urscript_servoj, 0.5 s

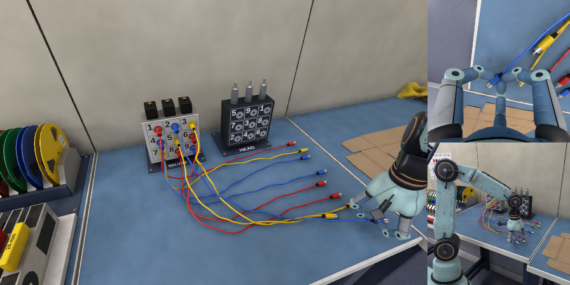R joints 50 -6 122 8 54 -43, 224 -265 32, -1 -6 -100, 98 -19 1, 9, tips 0 -16 133, 9 8 131, -4 8 130. Torso joints 107. Base. Head -18 38. Camera 76 183 488, 75 -24 -62, -31 -95 0
servoj([0.8771, -0.1120, 2.1272, 0.1470, 0.9478, -0.7490])
rq_move(240)
set_thumb([0.000, -0.016, 0.133])
set_index([0.009, 0.008, 0.131])
set_middle([-0.004, 0.008, 0.130])
set_torso([0.107])
set_base([0.000, 0.000, 0.0000])
set_head([-0.3135, 0.6637])

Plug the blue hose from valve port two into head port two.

servoj([0.6129, -0.1870, 2.1142, 0.0877, 0.8573, -0.9754])
rq_move(255)
set_thumb([0.000, -0.007, 0.127])
set_index([0.002, 0.002, 0.126])
set_middle([-0.001, 0.000, 0.125])
set_base([0.000, 0.000, -0.0003])
